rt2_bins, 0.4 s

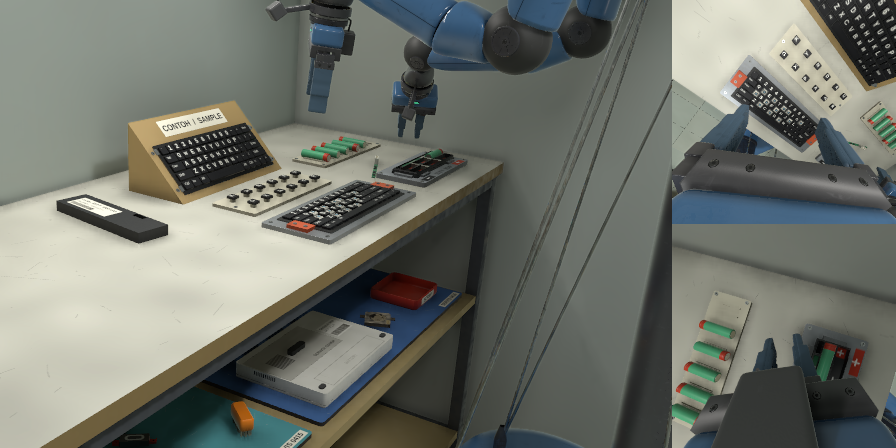R 475 -353 66, 20 -51 -84, -94 -35 -1, 26. L 502 132 205, 12 -4 -99, 43 -90 9, 94. Base. Camera -15 1369 443, 33 -89 -32, -93 -37 7

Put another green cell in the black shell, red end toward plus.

0 163 126 134 126 129 184 185 128 128 128 128 128 128 0 128 128 128
